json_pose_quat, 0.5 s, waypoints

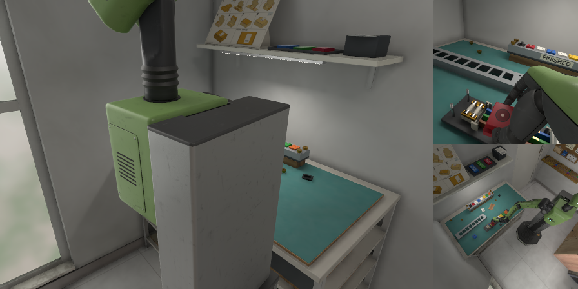R 501 -524 926, 43 -11 -89, -2 -99 11, 24, tips 16 19 124, 15 73 125, 6 45 63, -10 43 56. Base. Camera -362 313 1483, 60 -69 -40, -75 -66 1
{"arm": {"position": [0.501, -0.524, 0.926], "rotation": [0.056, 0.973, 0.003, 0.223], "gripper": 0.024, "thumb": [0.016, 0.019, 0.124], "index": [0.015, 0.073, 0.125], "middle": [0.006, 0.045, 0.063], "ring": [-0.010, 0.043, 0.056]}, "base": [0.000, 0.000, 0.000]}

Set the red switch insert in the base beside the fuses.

{"arm": {"position": [0.527, -0.554, 0.916], "rotation": [0.036, 0.966, -0.060, 0.249], "gripper": 0.009, "thumb": [0.016, 0.036, 0.121], "index": [0.017, 0.056, 0.121]}}
